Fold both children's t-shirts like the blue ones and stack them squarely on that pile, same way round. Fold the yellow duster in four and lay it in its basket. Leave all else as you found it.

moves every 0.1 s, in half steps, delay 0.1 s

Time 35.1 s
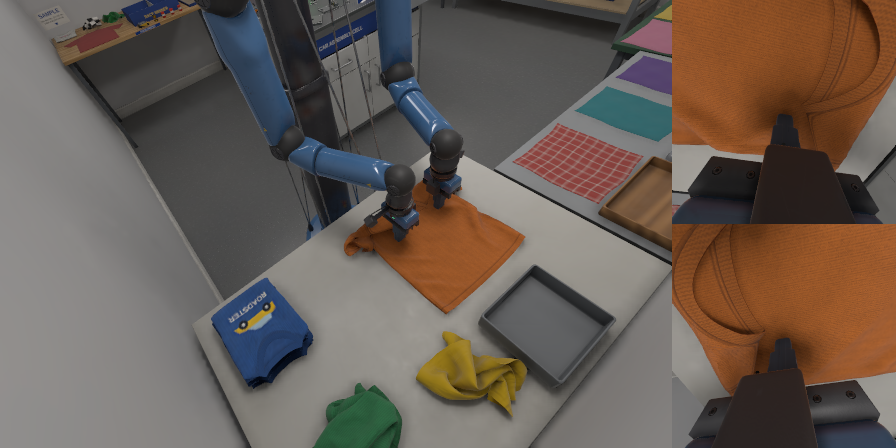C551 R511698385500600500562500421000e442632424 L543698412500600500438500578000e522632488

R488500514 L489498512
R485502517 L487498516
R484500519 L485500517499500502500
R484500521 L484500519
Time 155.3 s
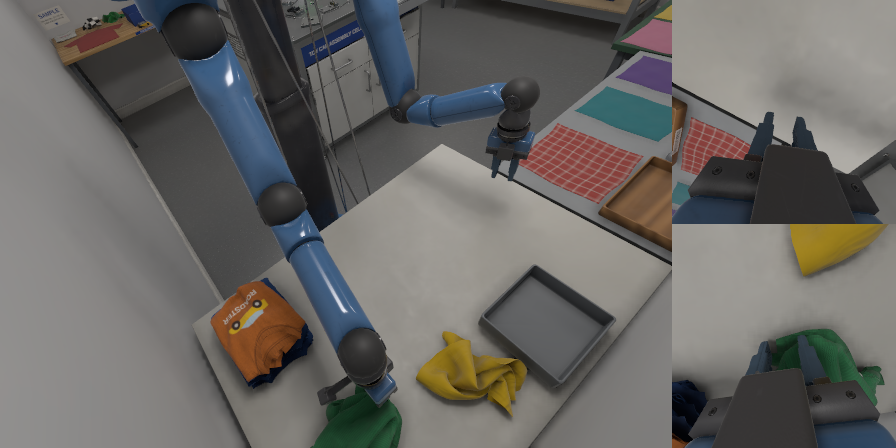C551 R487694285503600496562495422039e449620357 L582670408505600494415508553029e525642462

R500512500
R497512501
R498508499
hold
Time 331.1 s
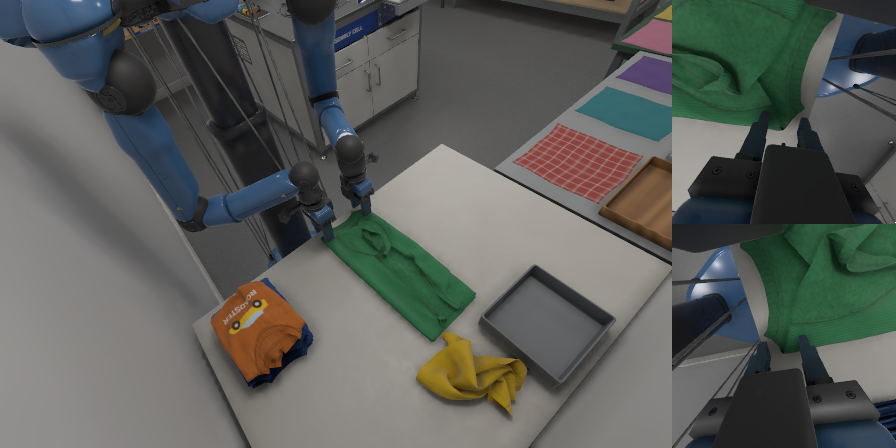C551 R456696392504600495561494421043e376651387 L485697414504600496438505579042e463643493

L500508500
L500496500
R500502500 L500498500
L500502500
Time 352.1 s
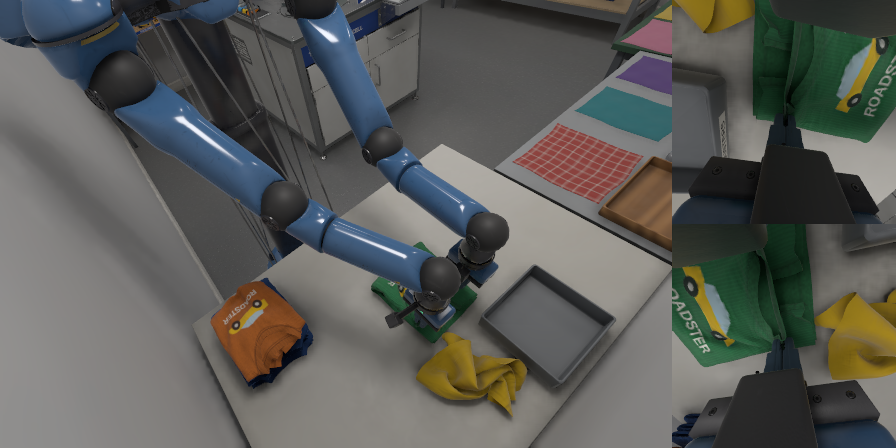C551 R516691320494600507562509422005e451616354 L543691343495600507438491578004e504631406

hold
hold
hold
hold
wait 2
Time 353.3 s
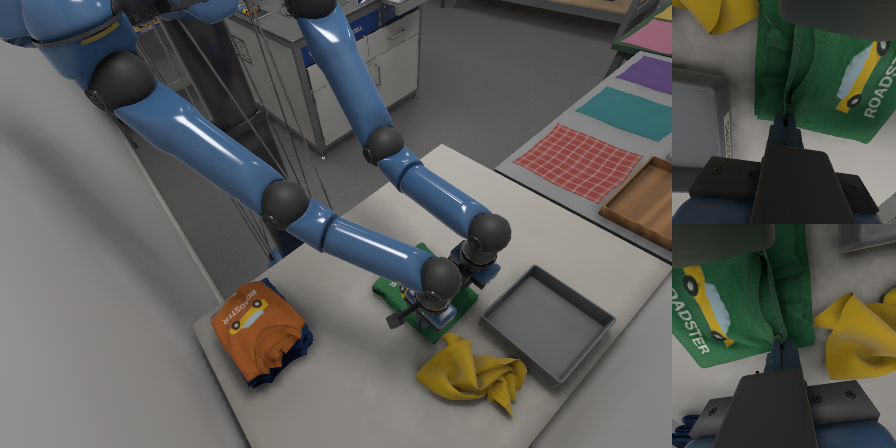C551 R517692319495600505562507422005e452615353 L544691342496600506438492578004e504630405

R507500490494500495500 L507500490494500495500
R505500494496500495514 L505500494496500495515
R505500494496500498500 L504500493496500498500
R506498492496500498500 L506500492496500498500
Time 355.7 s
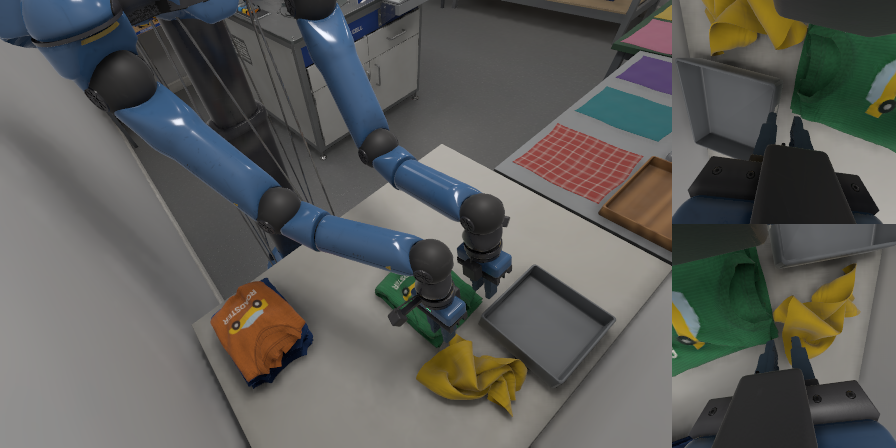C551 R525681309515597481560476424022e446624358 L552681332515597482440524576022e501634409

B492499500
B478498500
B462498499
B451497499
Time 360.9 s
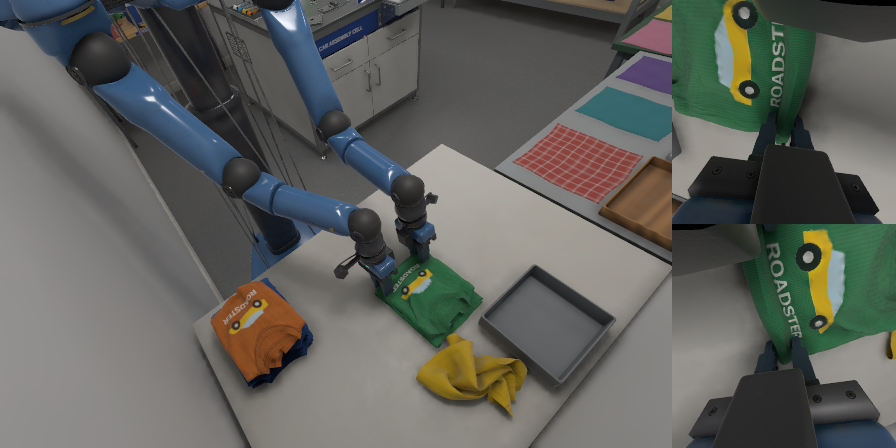C551 R497697345513598483560479423023e418627389 L523698367513598484440521577023e472639444

R505504496 L504506497
R503504495500500500495 L503504499502500501494
R503504495 L502506496
R505506496500500500494 L503506495501500503494
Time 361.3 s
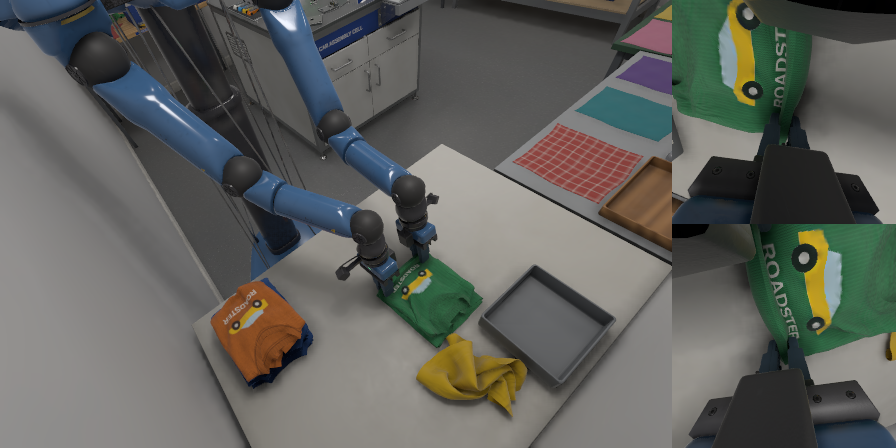C551 R497697344513598484560479423015e420625388 L523698367513598484440521577015e473639444

R505506496 L505506496
R503506495500500500494 L505508496500500500494
R503506495 L505506496
R504508497502500501495 L505508496502500501495
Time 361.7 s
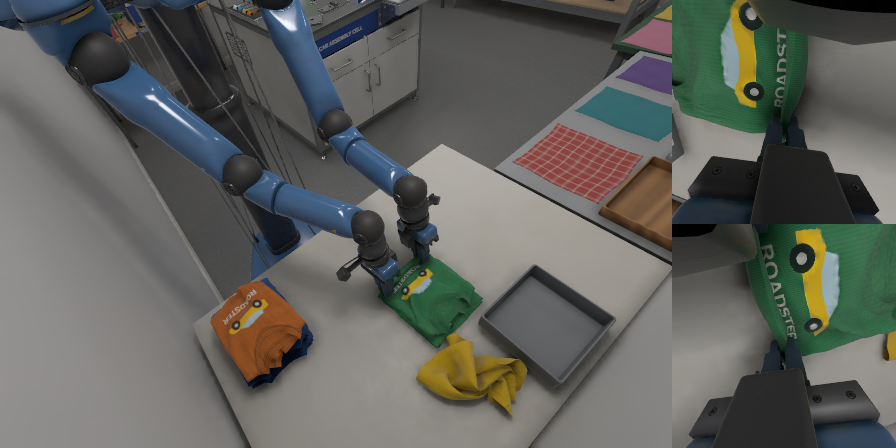C551 R498697343513598483560479423010e421624388 L524698366513598483439521577010e473638443

R504508497502500501495 L504508497502500501495
hold
hold
R500508500 L502508501
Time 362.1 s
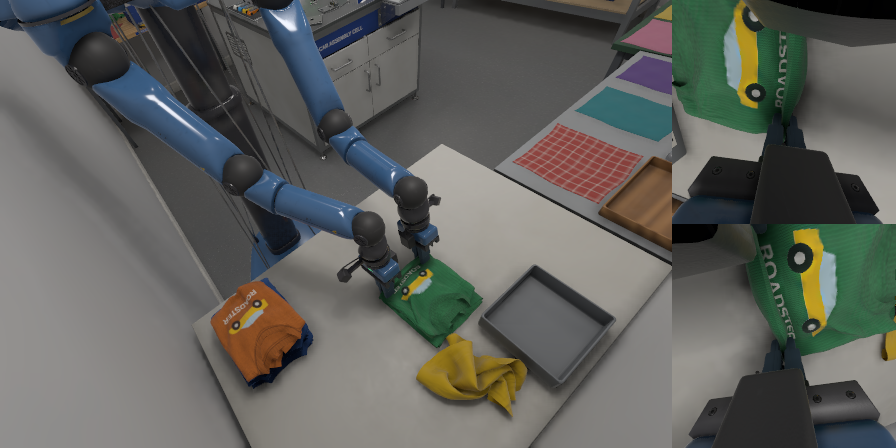C551 R498697343513598484560479423008e421623387 L524697365513598483440521577008e474638442

hold
hold
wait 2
R503496499498500499500 L505498498500500500500
R505484496 L507486495498500499500
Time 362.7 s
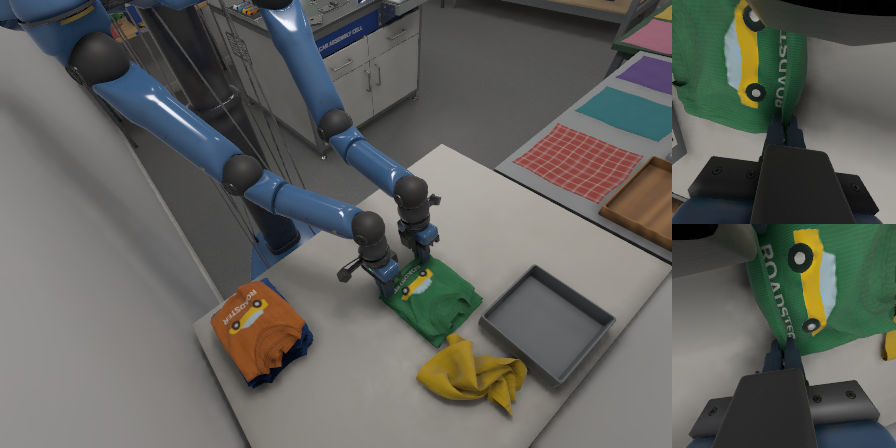C551 R498697343513598483560479423008e421624387 L524697365513598483440521577008e474638442

R507472490497500496500 L511472488497500496500
R508458489494500495500 L513456484494500495500
R507450490494498495500 L513446484494500495500
R509444491492498494500 L512442486494500495500
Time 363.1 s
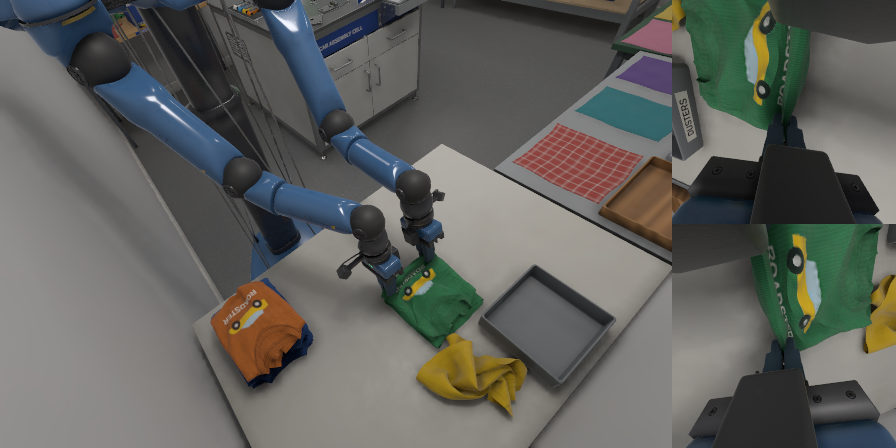C551 R500690341516597480560475424007e420625388 L527690362516597480440525576008e474637442

R508442489492500494500 L510442485492500494500
R509442487492500494500 L510442485492500494500
R512442486492500494500 L511442488492500494500
R511442488492500494500 L511442488492500494500
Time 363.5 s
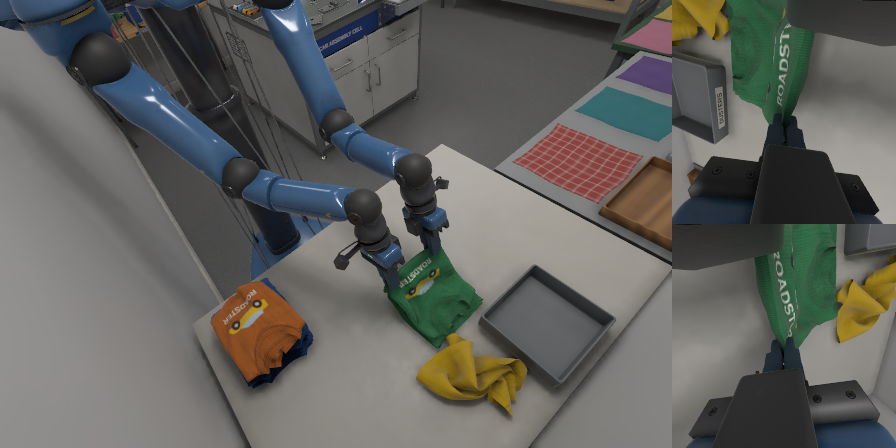C551 R502677338521595475559467426007e419626389 L529677359520595475442532574008e475636440

R508442489492500494500 L508442489492500494500
R505440491492500494500 L506440489492500494500
R503440495490500493500 L501440494492500494500
R500442496489502494500 L497442496490500493500
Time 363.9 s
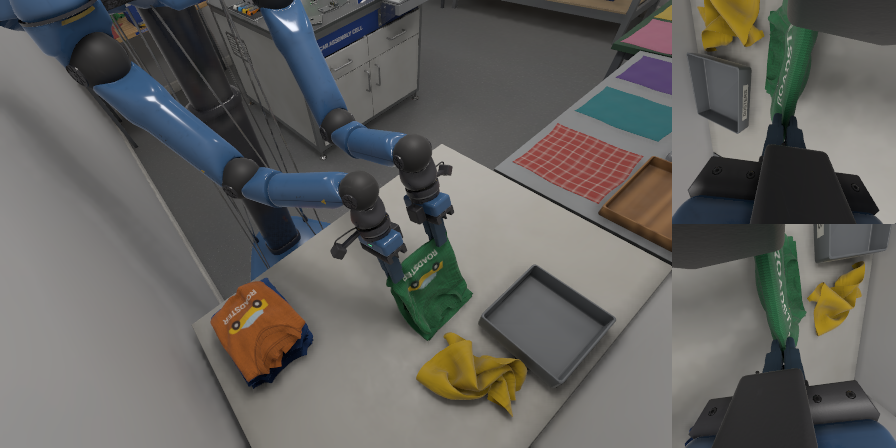C551 R504663335525592469557460428007e419626389 L531664357524592469443540572008e475635439

R491440495490502497500 L493440496489500494500
R485438494490500497500 L487438495490500497500
R480440492490500497500 L479440493490500497500
R475444492490502497500 L475444492490502497500
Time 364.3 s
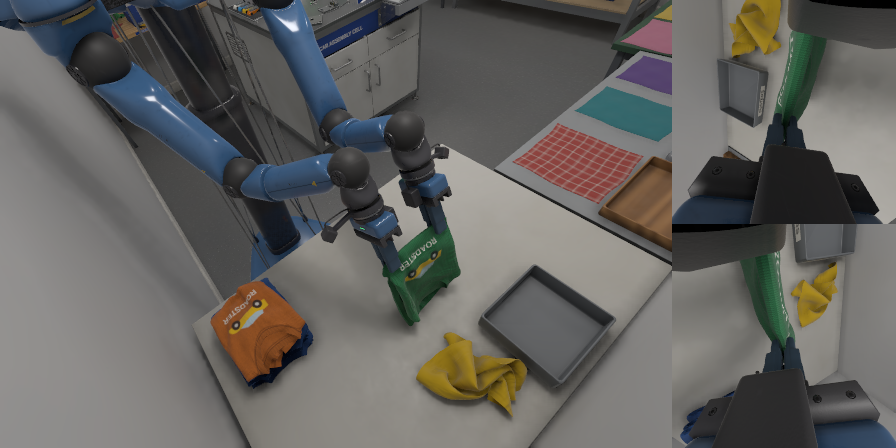C551 R501650334527588462556453431007e418627390 L528650356527588462445547569008e475635439

R472450490490502497500 L472450488490502497500
R471458487490500497500 L471456487492500498500
R470462484494500499500 L469462486494500499500
R464468483496502500500 L466466482496502500500
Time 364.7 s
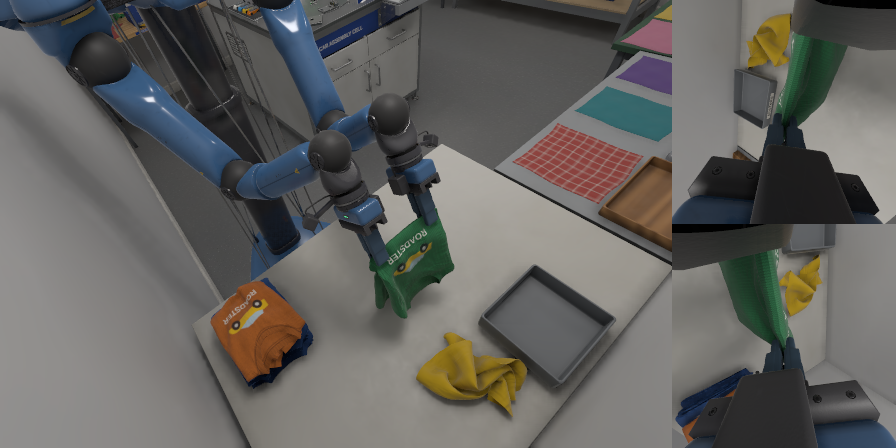C551 R495639332529585456554447434007e416629390 L522640353529585456446552566008e473635437

R459470479496502500500 L459470479496502500500
R456472477495502502500 L454472476496500500500
R452472475 L450472474495500502500
R447474472497500501500 L449474473
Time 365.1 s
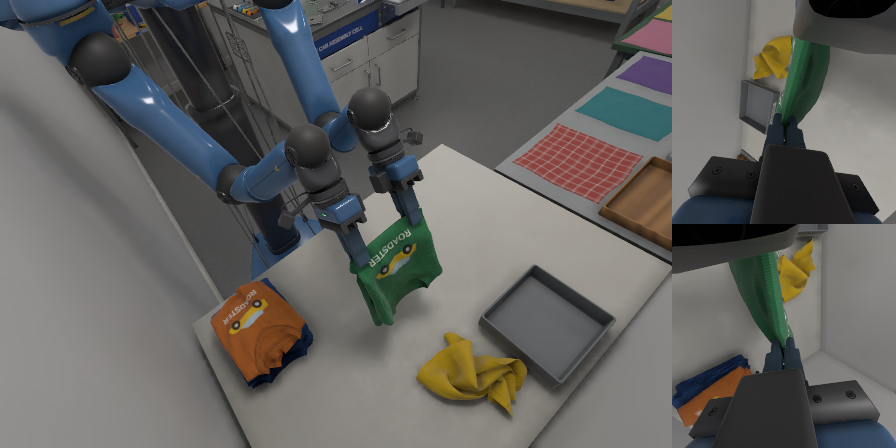C551 R486633328528584453554446436007e414630388 L513633349528584453446554564008e471634434

R446476470495500502500 L447476472497502501500
R444480469495502502500 L443478470496502500500
R444482469496502500500 L443482470495500502500
R443484470496500500500 L444486469495500502500
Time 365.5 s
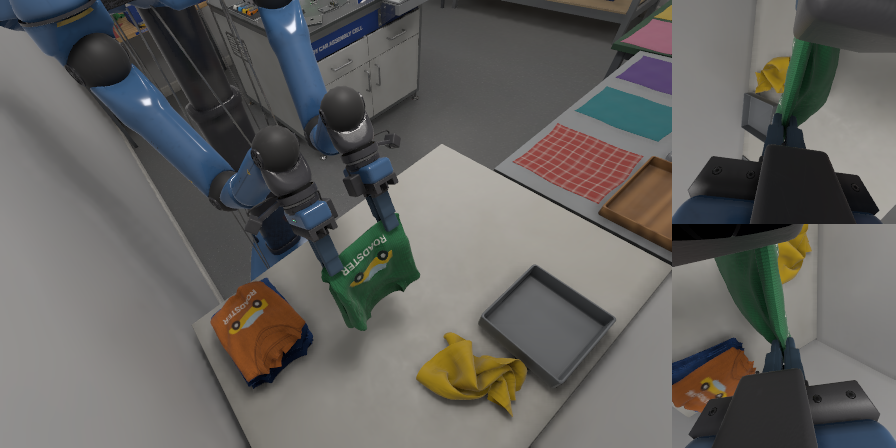C551 R473628321527582450554444437007e409632385 L500628342527582450446556563008e466632430

R445488471496500503500 L446488470
R448492470496502503500 L448490470497502501500
R449494471 L449494471496502503500
R449496471 L449496473
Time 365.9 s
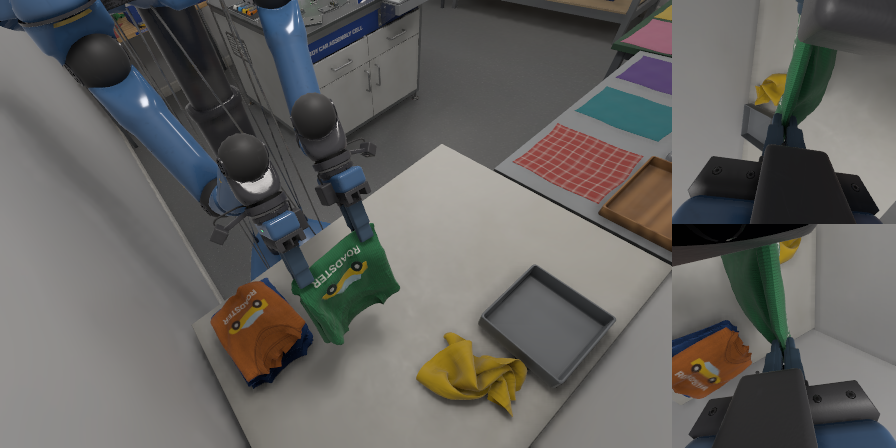C551 R461625315526581448554443438007e404634382 L488626336526581448446557562008e461630426

R448496470497500501500 L449496473
R448496470496502503500 L448496470499500502500
R448496470 L446496470
R447498472 L447496472497502501500
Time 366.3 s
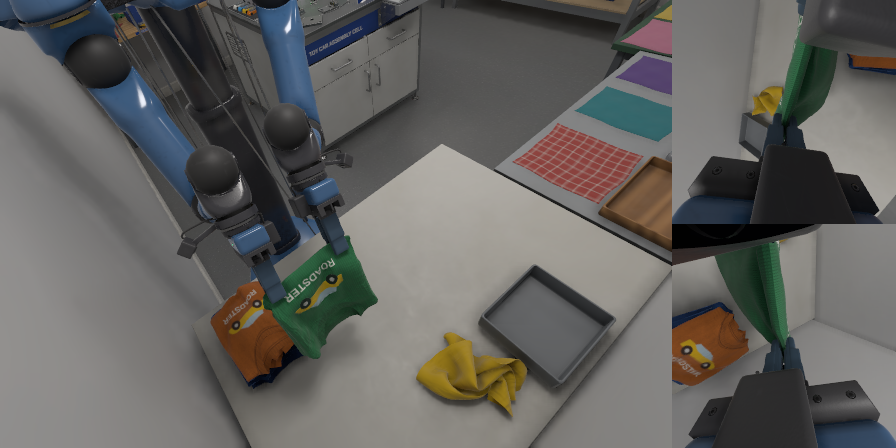C551 R449625308525581447554443438007e398636380 L476625330525581447445556562008e455628422

R447498472499500502500 L447496472
R448498470 L448498470499500502500
R449498469499500502500 L448498470498500504500
R449498469498502504500 L449498469
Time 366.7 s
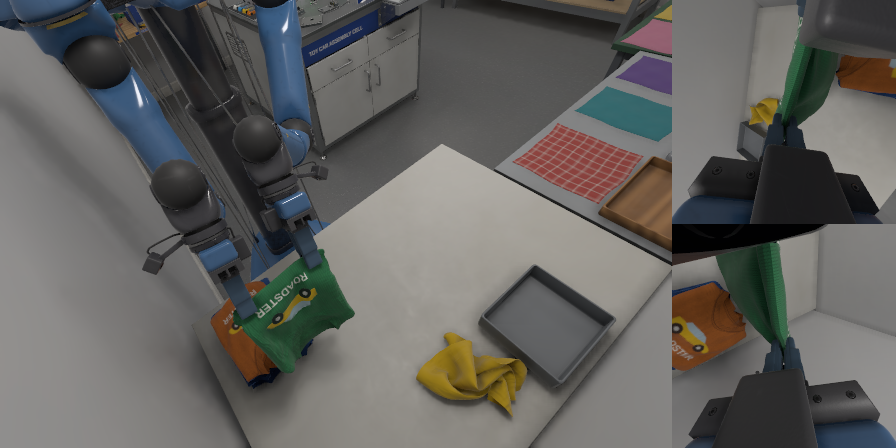C551 R437625302524581446555443439007e393637377 L464625323523581447445556562008e450625419

R450498470 L450500470499502502500
R453500469 L452500471
R455506470 L454506471
R459512474499500502500 L460510472499500502500
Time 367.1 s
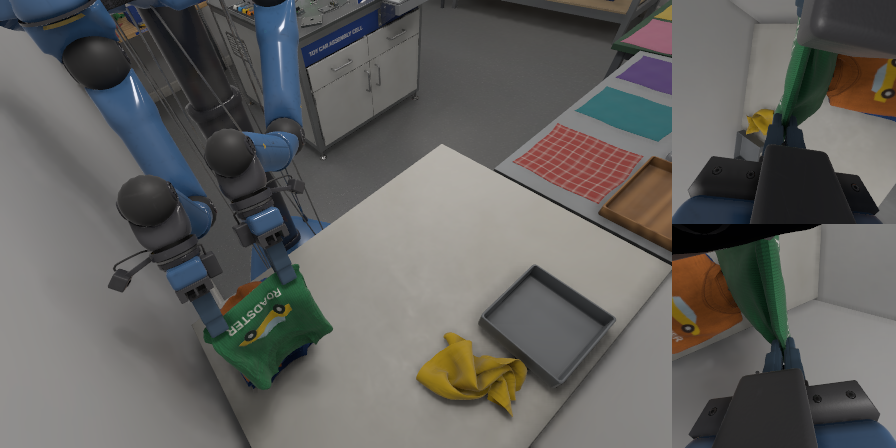C551 R426625295522581446555444438007e388637373 L453625316522581446445556562008e444621415

R468512479 L468512479
R477508484 L478508486
R488504494 L488504494
hold
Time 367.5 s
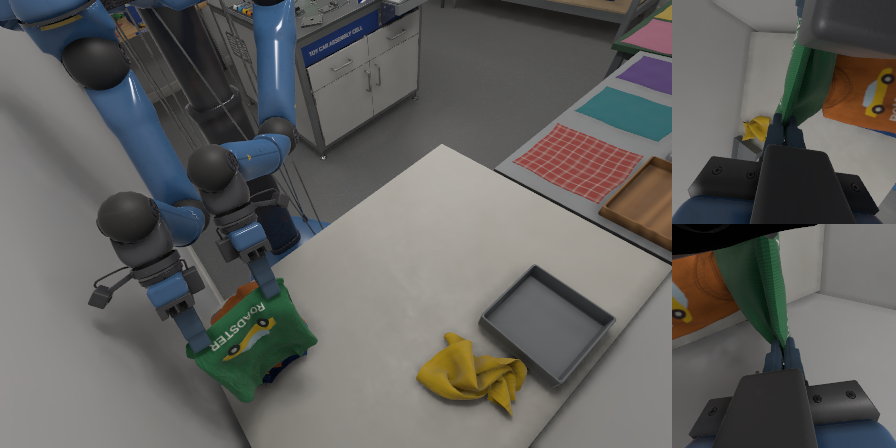C551 R420627291522581446556444439007e384637372 L446627312521581446445556562008e441619413

L502498501
R502500501
hold
hold
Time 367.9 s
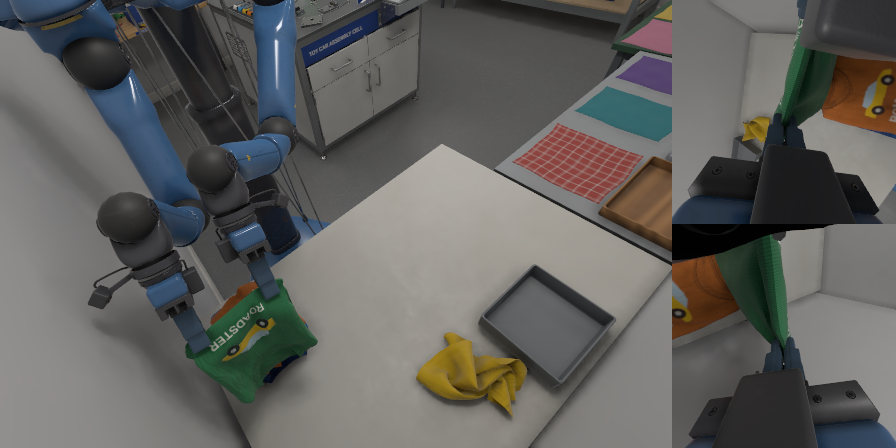C551 R420627291521581446556444439007e383637373 L447627312521581446445556562008e441619413

hold
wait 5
R497504505 L497504505
R494508512 L494508512
R491514518 L490512520
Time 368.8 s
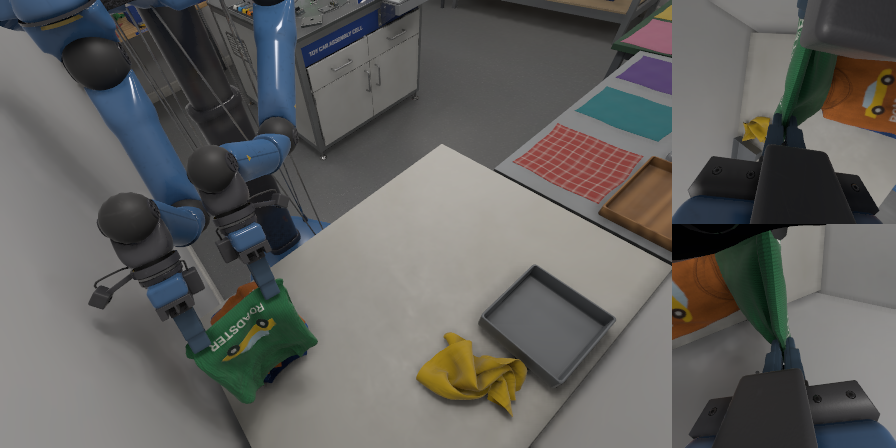C551 R419628291521581446556444439007e383638373 L446628312521581446445556562008e440619414

R488516523502502501500 L488516523
R484518526 L484520526501500503500
R480520526501500503500 L480520526
R477520526501500503500 L477520526502500501500
